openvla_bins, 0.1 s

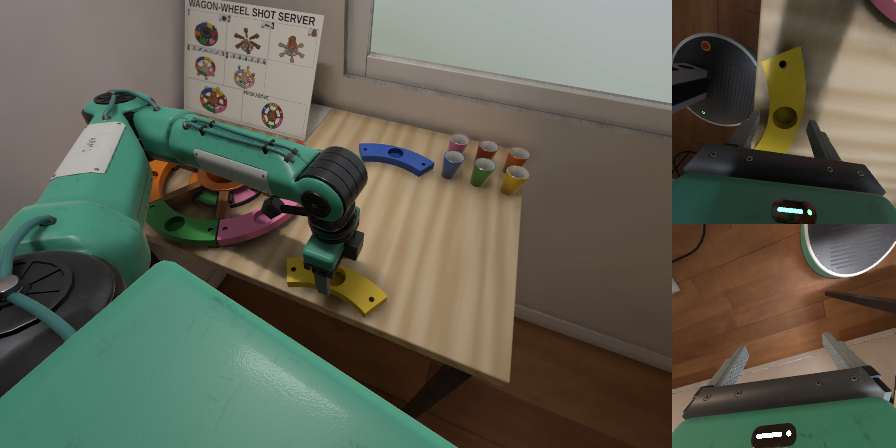R 549 284 217, 0 64 77, -85 -40 33, 110. L -5 81 545, 0 63 78, 40 -71 58, 70. Base. Head 32 50. Camera 1317, 0 -64 -77

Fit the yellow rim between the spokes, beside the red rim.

128 128 128 128 128 128 255 129 130 133 126 129 127 162 128 128 128 128 128
